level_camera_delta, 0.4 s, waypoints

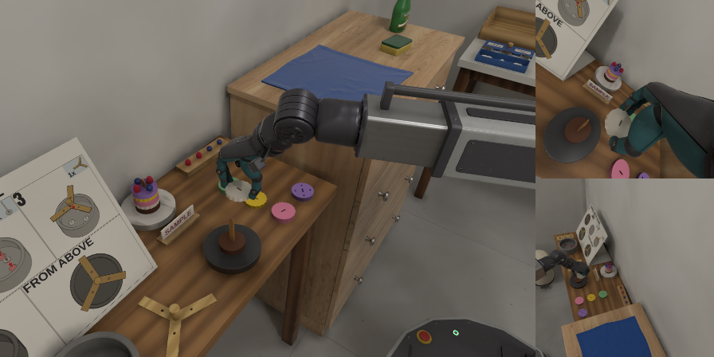R -41 551 614, 0 100 0, -82 0 58, 49, tips 15 13 122, 24 77 123, 6 77 123, -8 28 64, -17 31 57. Base. Camera 1495, 2 65 76, 100 -3 0

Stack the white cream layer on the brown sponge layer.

R489500476500495500486t501514498i499491499m500493498r500500499l500500501 B500501500
